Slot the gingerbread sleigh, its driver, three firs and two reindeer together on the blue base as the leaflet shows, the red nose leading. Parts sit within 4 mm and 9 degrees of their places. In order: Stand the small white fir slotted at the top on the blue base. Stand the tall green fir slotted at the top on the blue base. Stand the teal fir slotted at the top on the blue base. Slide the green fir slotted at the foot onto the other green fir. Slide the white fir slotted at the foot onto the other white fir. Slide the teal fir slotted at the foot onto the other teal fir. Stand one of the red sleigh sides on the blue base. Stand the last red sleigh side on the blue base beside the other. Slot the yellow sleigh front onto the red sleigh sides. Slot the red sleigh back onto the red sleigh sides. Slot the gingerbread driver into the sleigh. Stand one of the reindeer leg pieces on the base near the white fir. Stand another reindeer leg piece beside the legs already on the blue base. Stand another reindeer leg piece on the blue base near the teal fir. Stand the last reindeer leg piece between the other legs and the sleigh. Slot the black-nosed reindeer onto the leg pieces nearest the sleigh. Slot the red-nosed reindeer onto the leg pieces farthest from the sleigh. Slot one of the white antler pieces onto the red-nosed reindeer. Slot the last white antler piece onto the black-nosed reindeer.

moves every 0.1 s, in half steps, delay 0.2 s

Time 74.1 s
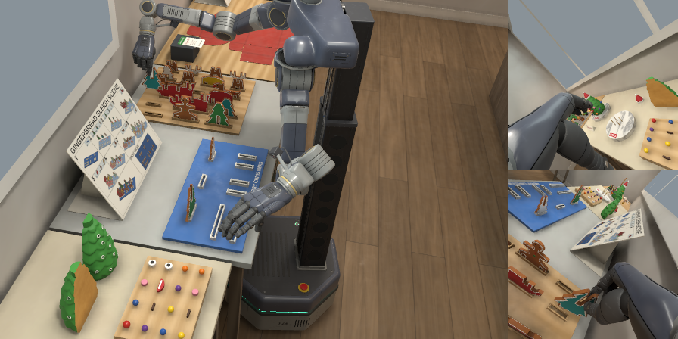C542 R414786714500600499494499400000t515537625i516555627m507544568r490541561l478540555e486746735 L506743468461588472572548551096t515512623i521394624m504394625r487393622l472396602e544769541

R539430430497470501500
R546442419498470499500e493498491
R548456414498472499500e496490500
R549466412497472501500e494480509
R552474409497472501500e491478505
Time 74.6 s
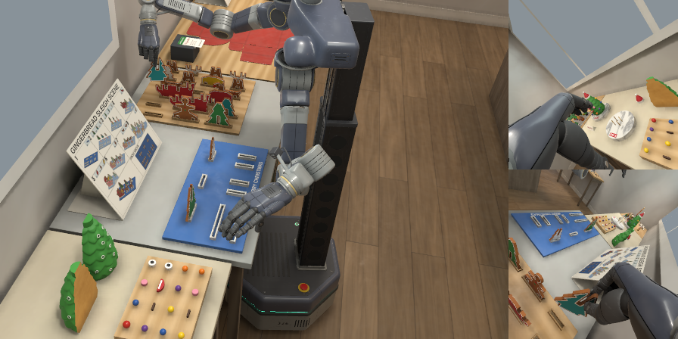C542 R424768694499600498522498402000t515537625i516555627m507544568r490541561l478540555e484745734 L506743467461588472572548551096t515512623i521394624m504394625r487393622l472396602e544769541

R553482407496472498500e487488490
R554486405496472498500e482496475
R552490404496472498500e478490474
R552494404496472498500e476488469
R551498406497470501500e476498458
